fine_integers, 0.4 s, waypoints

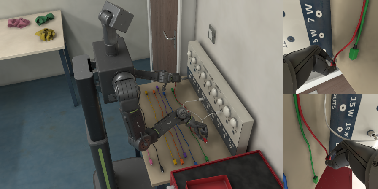R 474 -224 50, 12 -74 -66, 98 20 -5, 2, tips 12 29 104, 13 50 105, 6 37 54, -8 34 49, -18 33 44. L 478 317 51, 13 74 -66, -97 23 6, 3, tips 13 -28 104, 13 -49 105, 6 -37 54, -8 -34 49, -18 -34 44. Base. Camera -55 -1282 1440, 13 73 -67, 97 -23 -6
47399,-22419,5038,15062,18882,-7377,222,1246,2890,10437,1307,5027,10522,558,3716,5357,-808,3390,4857,-1784,3347,4402,47832,31664,5091,-14767,19116,7252,271,1268,-2790,10402,1321,-4934,10506,551,-3708,5362,-837,-3394,4851,-1823,-3386,4397,0,0,0

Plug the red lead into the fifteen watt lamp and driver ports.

47516,-22175,5329,14773,18988,-7365,0,1420,4193,9992,1501,3828,10061,557,3786,5228,-809,3465,4792,-1775,3418,4335,47913,31564,5353,-14503,19269,7215,0,1443,-4086,9992,1522,-3627,10018,549,-3779,5254,-838,-3468,4723,-1813,-3462,4344,71,51,6
